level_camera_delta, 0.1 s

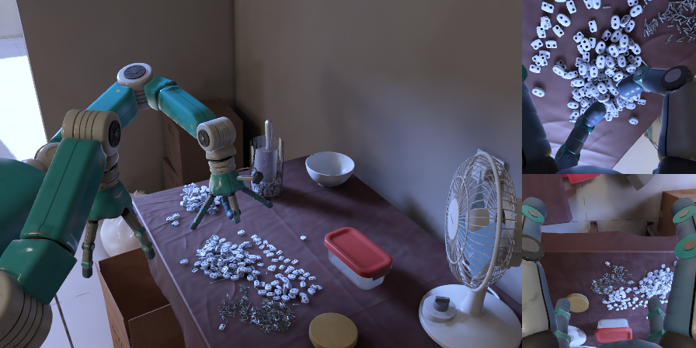R -253 561 710, 0 100 0, 31 0 95, 126, tips 0 -73 123, 72 0 123, 0 72 123, -72 0 123. L -62 730 1019, 18 95 -25, 32 -29 -90, 20, tips 0 20 112, 96 0 109, 0 -13 111, -97 0 108. Camera 849, 0 51 86, 100 -1 0

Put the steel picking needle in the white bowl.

R500500500 L486514458516492501495t500495500i500500500m500500500r500500500
